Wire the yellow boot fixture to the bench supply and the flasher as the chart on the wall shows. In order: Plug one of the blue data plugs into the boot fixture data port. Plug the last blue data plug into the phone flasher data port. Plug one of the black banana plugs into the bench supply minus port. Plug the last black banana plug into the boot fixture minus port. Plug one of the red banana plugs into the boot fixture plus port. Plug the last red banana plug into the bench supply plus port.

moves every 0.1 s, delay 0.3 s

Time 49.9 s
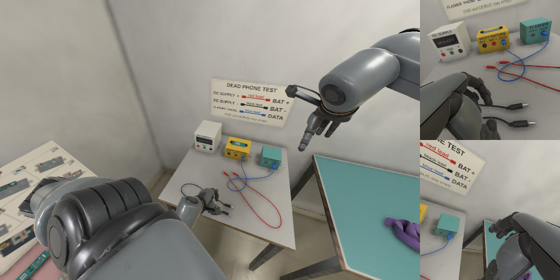C541 R575567336499600500571500570096t517487622i529606623m506607625r482607621e602528240 L507659326539592496494498400012t517473608i526434609m506456575r487460566e402585297 E546541

L511523496
L508520498
L506517499e508510500
L504512499
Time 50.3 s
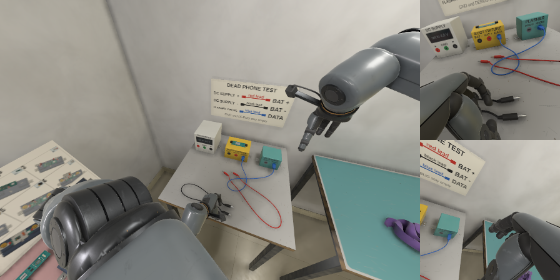C541 R575567336499600500571500570096t517487622i529606623m506607625r482607621e602528240 L511667323539592496495498400012t517473608i526434609m506456575r487460566e406593294 E546541

L503507500
L501504499
hold
hold
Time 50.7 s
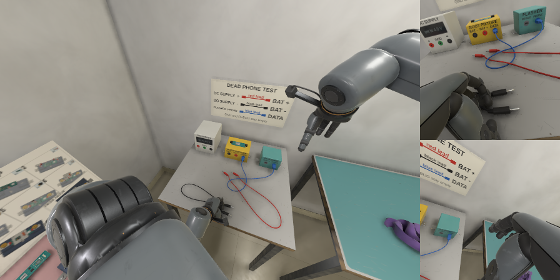C541 R575567336499600500571500570096t517487622i529606623m506607625r482607621e602528240 L514674323539592496494498400012t518473608i526434609m506456575r487460566e410599293 E546541

hold
L500503500
L500504500
L500504500t499501501
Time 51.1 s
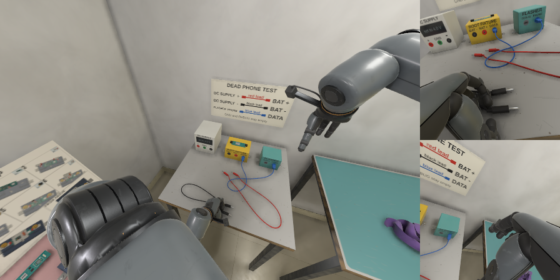C541 R575567336499600500571500570096t517487622i529606623m506607625r482607621e602528241 L514674323539592496494498400011t518473607i526434609m506456575r487460566e410599293 E546541

hold
hold
L500503501500500500500t499496501i499505500
L500502501
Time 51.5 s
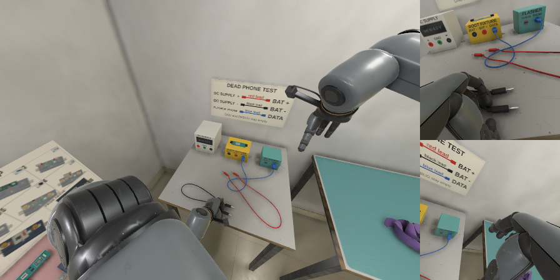C541 R575567336499600500571500570096t517487622i529606623m506607625r482607621e602528241 L514674323539592496494498400011t518472606i526434609m506456575r487460566e410599294 E546541

hold
Li500505500
Li500505500
Lt500498501i500505500
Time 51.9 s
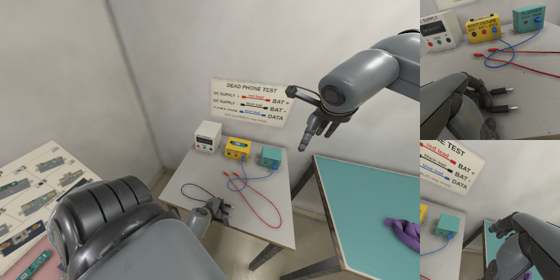C541 R575567336499600500571500570096t517487622i529606623m506607625r482607621e602528241 L514674323539592495494497400007t518470607i525439609m506456575r487460566e410599294 E546541

Lt500497501i500505500
Lt500497501i500505500
Lt499496500i499505500
Lt499501500i500501500
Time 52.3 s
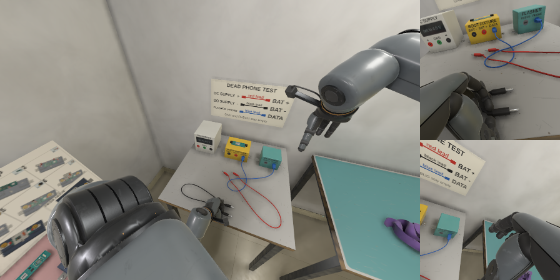C541 R575567336499600500571500570096t517487622i529606623m506607625r482607621e602528241 L514674323539592495494497400003t518469607i525444609m506456575r487460566e410599294 E546541

L500500501t500498499i500502498m500500499
L499497501t500495498i500505496m500500497r500500497
L499493500t500493498i499506496
L500490499t501495499i500504498m500500497r500500497
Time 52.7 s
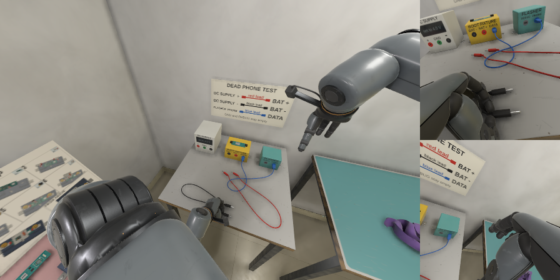C541 R575567336499600500571500570096t517487622i529606623m506607625r482607621e602528241 L514674323539592495494497400000t518468607i524447609m506456575r487460566e410599294 E546541

L500489499m500500497r500500497
L500489500i500503499m500500497r500500497
L500493501t501497499m500500497
Lm500500497r500499498
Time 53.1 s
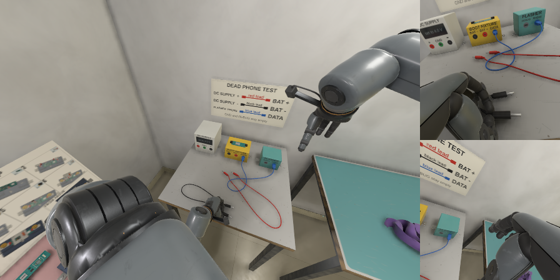C541 R575567336499600500571500570096t517487622i529606623m506607625r482607621e602528240 L514671322539592496494498400000t517466607i524448608m506456571r487460563e409598293 E546541

hold
hold
L498486507499495501500e499497506
L496472516497489502500e499496508
L493467525494483503500t501496499i500504498e503500507
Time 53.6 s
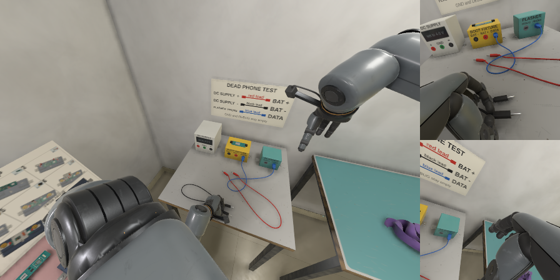C541 R575567336499600500571500570096t517487622i529606623m506607625r482607621e602528240 L514668323539592495494497400000t517466607i524448609m506456567r487459560e409597294 E546541

L490469532493478504500i500505498m500500499r500499499e508507506
L488480536491474504500t501495498i500505497m500500498r500499498e513514504
L486492538490472503500t501494498i500506497e518519504
L485499540490471502500t501493497i499507496m500499498r500499498e521521504
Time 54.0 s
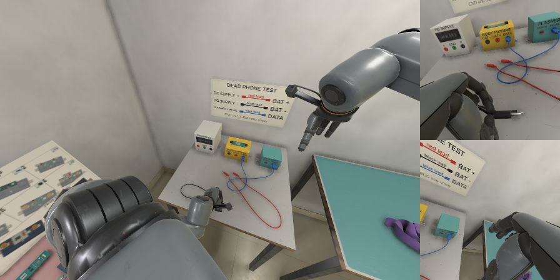C541 R575567336499600500571500570096t517487622i529606623m506607625r482607621e602528240 L511657331537593497514491401000t517466607i524448609m506456567r487459560e410597297 E546541

L484503540490471501500t501492497e523520504
L484505541490471500500i500508495e525519505
L484506540490471499500m500500499e525517507
L484506539490471497500t502493497e525515508
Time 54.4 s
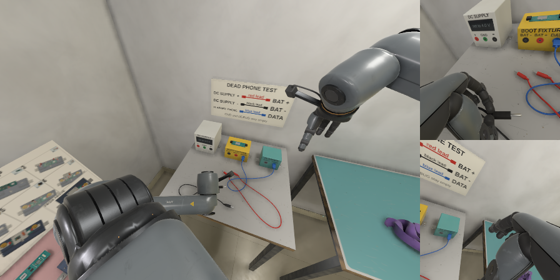C541 R575567336499600500571500570096t517487622i529606623m506607625r482607621e602528240 L505653348534594498553478418000t516465607i524449609m506455564r486457557e418605298 E546541

L484506539491471496500e525513509
L484506538492472495500e525510511
L485506538492472494500e525508512
L486506537493473494500e525506514
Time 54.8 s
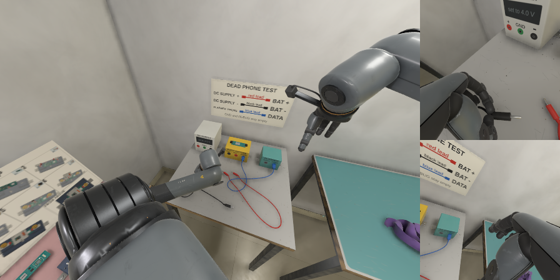C541 R575567336499600500571500570096t517487622i529606623m506607625r482607621e602528240 L498656366539592499581465454000t516465607i524449609m506455563r486457557e429612302 E546541

L490507536495475494500e524503516
L495509534497479495500
L500510530498484495500
L504510525499489496500
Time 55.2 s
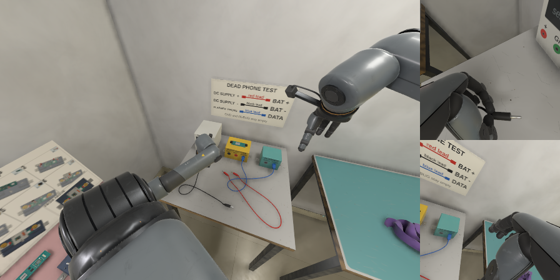C541 R575567336499600500571500570096t517487622i529606623m506607625r482607621e602528240 L492659383546588506589454495000t516465607i524449609m506455563r486457557e440614308 E546541

L506508519499493498500
L504505511500496499500
Lt502494498i499506496
hold
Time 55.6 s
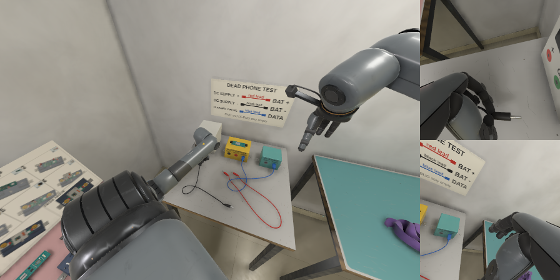C541 R575567336499600500571500570096t517487622i529606623m506607625r482607621e602528240 L492663395550586513584448515000t516465607i524449609m506455563r486457557e447614313 E546541

Lt502497499i500504498
Lm500500502r500501501
L503499502498499501500m500501502r500501502
L505499504496498501500m500501502
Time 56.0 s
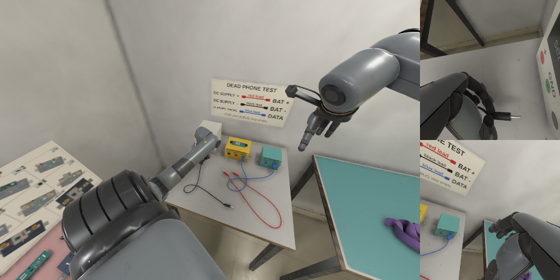C541 R575567336499600500571500570096t517487622i529606623m506607625r482607621e602528240 L493664398550585514583448518000t516465607i524449609m506455563r486457557e450613315 E546541

L504499503496498500500
L503499502497498500500
hold
L500499500
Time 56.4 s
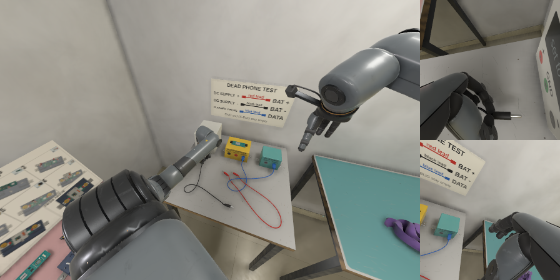C541 R575567336499600500571500570096t517487622i529606623m506607625r482607621e602528240 L495664399550586512583449522000t516465608i524449610m506456565r487458559e453612318 E546541

hold
hold
L503499506
L505499512
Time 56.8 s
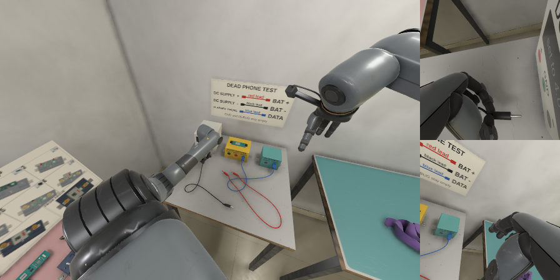C541 R575567336499600500571500570096t517487622i529606623m506607625r482607621e602528240 L495664399549586511583450524000t516465608i524449610m506456566r487458559e454612319 E546541

L505499513
L504499511
L503499509
L503499507
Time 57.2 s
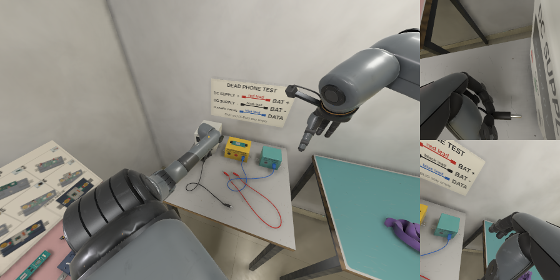C541 R575567336499600500571500570096t517487622i529606623m506607625r482607621e602528240 L497664403549586511583450524000t516465608i524449610m506456566r487458559e457610322 E546541

L502500504
L501500503
L501500503
L501500503
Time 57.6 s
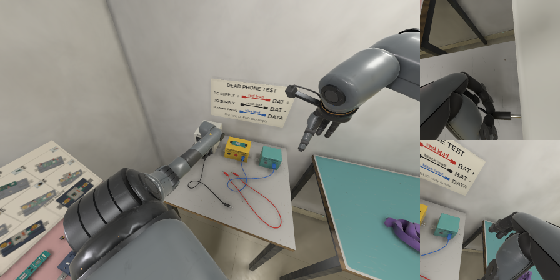C541 R575567336499600500571500570096t517487622i529606623m506607625r482607621e602528240 L498664407549586511583450524000t516465608i524449610m506456566r487458559e459608324 E546541

L500500503500502500500
L500499504500504500500
L500499503
hold
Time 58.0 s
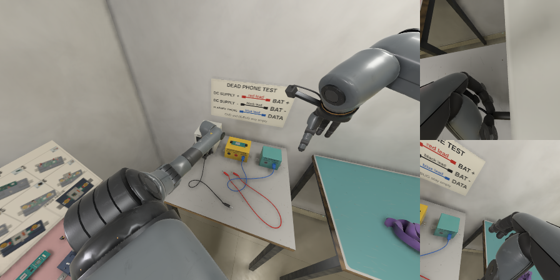C541 R575567336499600500571500570096t517487622i529606623m506607625r482607621e602528240 L498664408549586511583450524000t516465608i524449610m506456566r487458559e460607325 E546541

hold
hold
hold
hold
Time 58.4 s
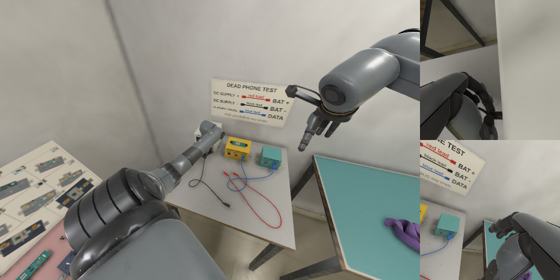C541 R575567336499600500571500570096t517487622i529606623m506607625r482607621e602528240 L498664409550586509584450521000t516465608i524449610m506456566r487458559e460607326 E546541

hold
L502500503t502494498i500506496m500500501r500500501
L503501506t502491496i499509494r500500499
L504500507t502490496i499510493m500499499
L505499508t503489495i499512492m500499498
L504499507t504487494i499514490r500499499
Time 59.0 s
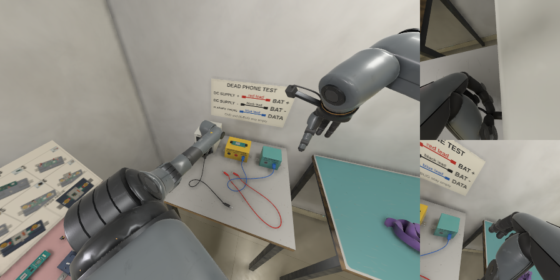C541 R575567336499600500571500570096t517487622i529606623m506607625r482607621e602528241 L498664410550586509584450521000t516465607i524449610m506456566r487458559e462606327 E546541

L504498508t504486493i499515488r500499499
L506497509t505485492i499517487m500500499
R502501501 L506497510t506484491i499519485r500500499
L506498509
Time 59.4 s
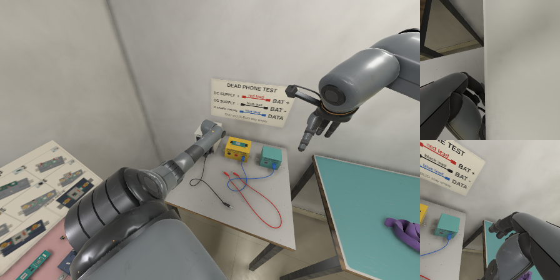C541 R575567336499600500571500570096t517487622i529606623m506607625r482607621e602528241 L499664412549587509584450522000t515462607i524448610m506455564r486457557e464604329 E546541

L505498506
hold
hold
L504498504
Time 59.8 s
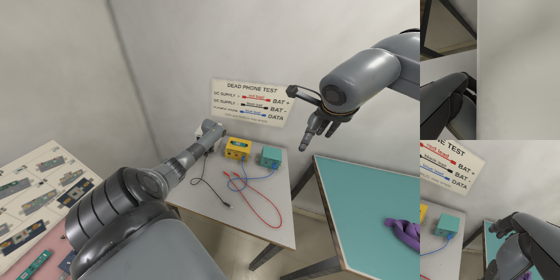C541 R576567336499600500571500570096t517487622i529606623m506607625r482607621e602528241 L500664413549587509584450522000t514461606i524448610m506455564r486457556e465604330 E546541

L503499503
L502499502
L501499500
R500500501 L501499500
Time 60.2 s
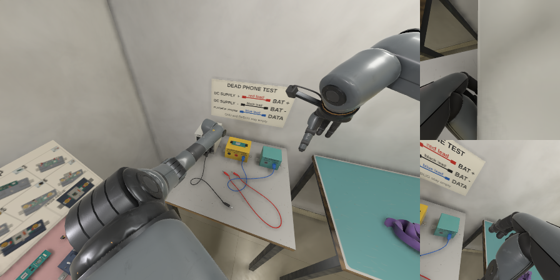C541 R576567336499600500571500570096t517487622i529606623m506607625r482607621e603528241 L500664413549587509584450522000t514461606i524448610m506455564r486457556e465604330 E546541

R499500501 L500499499
hold
hold
hold
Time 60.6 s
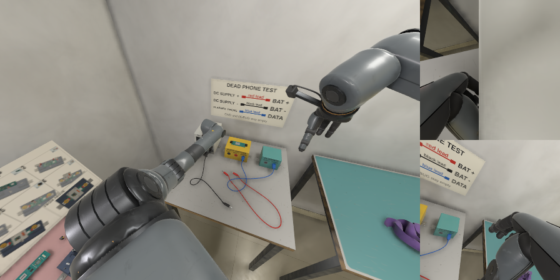C541 R575567336499600500571500570096t517487622i529606623m506607625r482607621e602528240 L499664412549586509584450522000t515462607i524448610m506455564r486457556e464604329 E546541

L501499500t505486492i499517487m500500501r500500501
L502499501t504495497i500506493m500501505r500502504
Lt503506501i501493498m500502508r500502508
Lt502509502i501489499m500500506r500500507
L500500501500500500500t502510502i501489500m500500506r500500506
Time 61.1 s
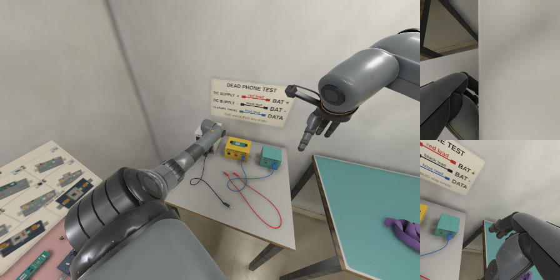C541 R575567336499600500571500570096t517487622i529606623m506607625r482607621e602528241 L499664412550586509584450522000t515462607i524448610m506455565r487458558e464604329 E546541

L499501500t502508501m500500504r500501503
Lt500503500i500498500r500501502
L498499499t500500499
L494491497
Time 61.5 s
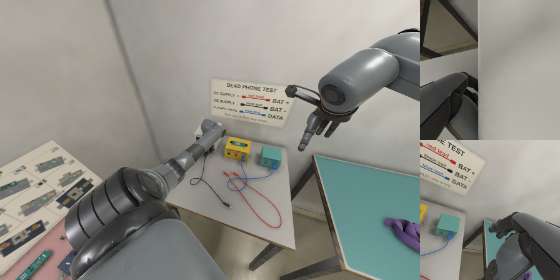C541 R575567336499600500571500570096t517487622i529606623m506607625r482607621e602528241 L500664412550586509584450521007t517470608i525437609m506456573r487459565e464604329 E546541

L490484493t500499500
L486479486e477506491
L483476478
L483475472
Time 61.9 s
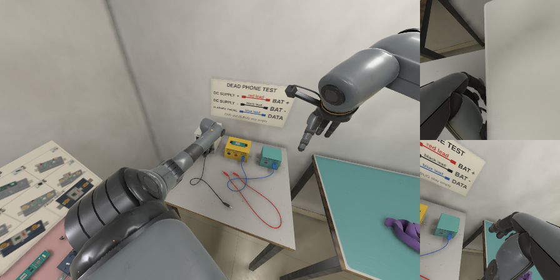C541 R575567336499600500571500570096t517487622i529606623m506607625r482607621e602528240 L497660411550586509584450521009t518471607i525436609m506457574r487459567e461605328 E546541

L484477470
L487481473
L490485478
R501500500 L495492488
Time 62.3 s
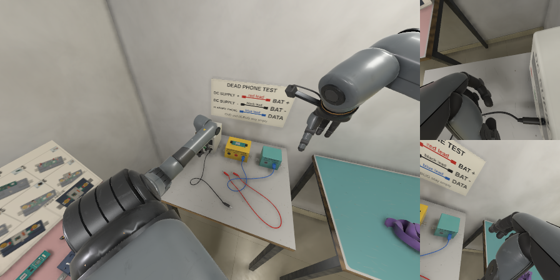C541 R575567336499600500571500570096t517487622i529606623m506607625r482607621e602528240 L491651401550586510584450521008t517471608i525436609m506457574r487459567e452608322 E546541

L499497497
hold
hold
R500500499 L503502492501508502500t500502500i500498500
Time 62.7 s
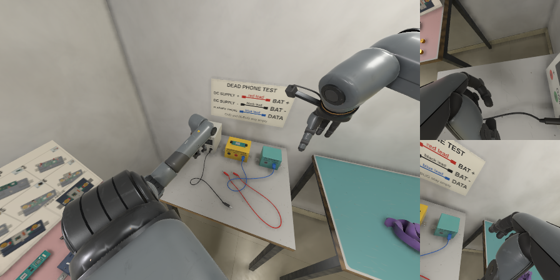C541 R575567336499600500571500570096t517487622i529606623m506607625r482607621e602528241 L487645394550586509584449521008t517471608i525436609m506457574r487459567e446612316 E546541

L506504483503516505500
L509504478505522506500e481499490
L511505475506526507500e477497490
L512506472507528507500e477496488
